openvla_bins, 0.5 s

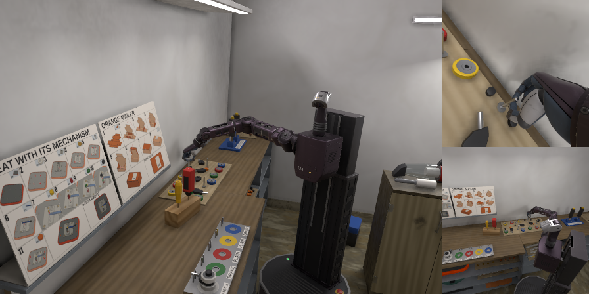R -195 89 2069, -4 95 31, -100 -4 -1, 0, tips 15 29 91, 16 45 91, 5 36 58, -8 34 52, -17 33 47. Base. Camera 817, 4 -95 -32

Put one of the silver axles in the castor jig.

152 135 49 129 117 124 0 128 128 128 129 126 128 128 129 126 128 128 126 128 129 126 128 128 128
